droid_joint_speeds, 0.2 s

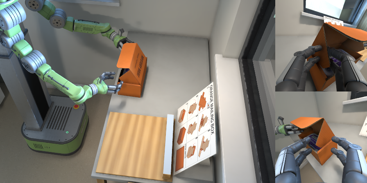R joints 26 -23 63 43 104 -89 32, 568 -174 948, 63 74 -23, 72 -67 -17, 56, tips 19 -36 147, 18 36 147, -18 36 147, -18 -36 147. L joints 10 -22 51 52 100 -52 19, 619 113 925, 81 -57 -17, -54 -82 17, 1, tips 18 12 146, 18 -6 145, -18 -10 147, -18 8 146. Torso joints 756. Base. Camera 822 -1252 2104, -8 66 -75, 99 14 1

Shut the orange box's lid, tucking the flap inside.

[-0.02, 0.53, 0.43, -0.17, -0.63, -0.99, 0.74, 0.56, 0.000, 0.000, 0.000, 0.000, 0.000, 0.000, 0.000, 0.000, 0.000, 0.000, 0.000, 0.000, 0.00, 0.00, 0.00, 0.00, 0.00, 0.00, 0.00, 1.00, 0.000, 0.000, 0.000, 0.000, -0.009, 0.006, 0.000, -0.005, 0.005, 0.000, 0.000, 0.000, 0.000, 0.000, 0.000, 0.00]
